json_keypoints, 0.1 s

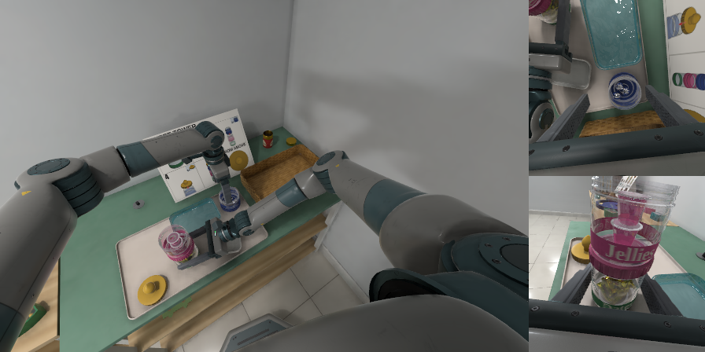R 484 150 848, 6 93 -37, 100 -6 -1, 82. L 640 -48 941, -1 0 -100, 99 15 -1, 108. Camera 130 -28 1580, 61 -23 -76, -36 -93 0
{"right": {"points": [476.9, 38.5, 892.1, 432.9, 153.2, 848.3, 534.7, 146.6, 847.6]}, "left": {"points": [641.3, -48.2, 1061.1, 703.2, -38.4, 940.4, 576.7, -57.2, 941.7]}}

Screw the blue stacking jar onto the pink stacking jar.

{"right": {"points": [476.9, 38.5, 892.4, 437.8, 152.8, 848.4, 529.9, 146.7, 847.6]}, "left": {"points": [654.2, -64.9, 1027.8, 713.6, -39.4, 908.2, 596.3, -90.1, 907.4]}}
